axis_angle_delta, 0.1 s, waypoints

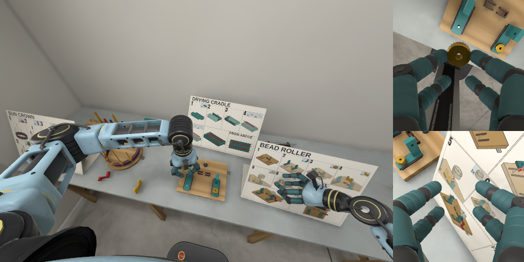R 419 -271 182, 48 57 -67, 76 -65 0, 38, tips 18 -27 131, 19 27 131, -19 27 131, -19 -27 131. L 378 112 227, 0 0 -100, 42 -91 0, 24, tips 18 20 131, 19 -20 132, -19 -17 131, -19 17 130. Base. Camera 130 15 732, 66 14 -74, 21 -98 0

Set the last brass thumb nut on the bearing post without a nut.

right position: 0.0 0.0 0.0; gripper: 3.8; thumb: 0.0 0.0 0.0; index: 0.0 0.0 0.0; middle: 0.0 0.0 0.0; ring: 0.0 0.0 0.0
left position: 0.0 0.0 -4.9; rotation: 0.34 -0.36 -0.87 0.4; gripper: 0.9; thumb: 0.0 -0.6 -0.2; index: 0.0 0.9 -0.3; middle: 0.0 0.6 -0.2; ring: 0.0 -0.6 -0.2
base: 0.0 0.0 0.0
